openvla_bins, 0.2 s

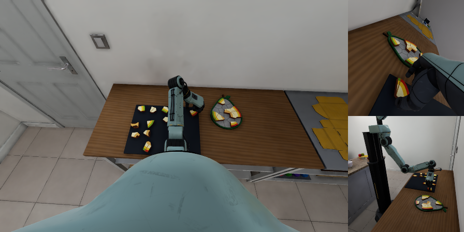R 137 -46 909, 0 55 83, 99 11 -8, 43, tips 19 14 149, 19 98 150, 8 53 90, -13 48 79. Base. Camera 1632, 0 -55 -83

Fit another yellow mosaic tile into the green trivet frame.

128 129 128 128 128 129 95 128 128 128 128 128 128 128 128 128 128 128 128 128 128 128
